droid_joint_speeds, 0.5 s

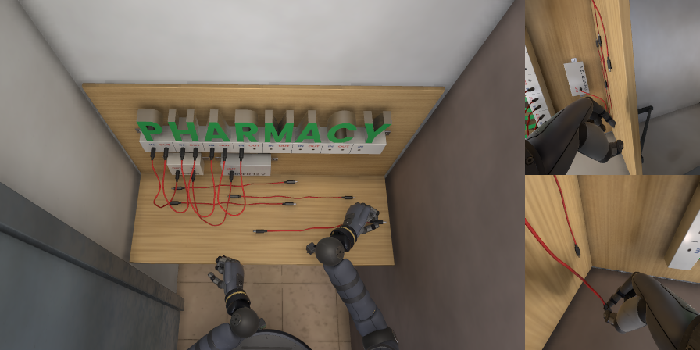R joints 23 15 -27 115 -39 -99 -9, 536 -298 130, 6 -82 -56, 100 0 10, 1, tips 14 34 124, 16 55 126, 6 45 62, -10 43 56, -22 42 51. L joints 0 15 -49 130 -49 -94 -9, 406 161 48, 33 75 -57, -91 41 1, 16, tips 15 -25 124, 15 -68 126, 6 -44 74, -10 -41 66, -22 -39 60. Torso joints 702. Base. Camera 190 21 1287, 39 1 -92, 2 -100 0

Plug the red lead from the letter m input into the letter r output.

[-0.03, 0.00, 0.02, -0.01, 0.00, 0.04, 0.01, 1.00, 0.000, 0.000, 0.000, 0.000, 0.000, 0.000, 0.000, 0.000, 0.000, 0.000, 0.000, 0.000, 0.000, 0.000, 0.000, 0.00, 0.00, 0.00, 0.00, 0.00, 0.00, 0.00, 0.83, 0.000, 0.000, 0.000, 0.000, 0.000, 0.000, 0.000, 0.000, 0.000, 0.000, 0.000, 0.000, 0.000, 0.000, 0.000, 0.000, 0.000, 0.000, 0.000]
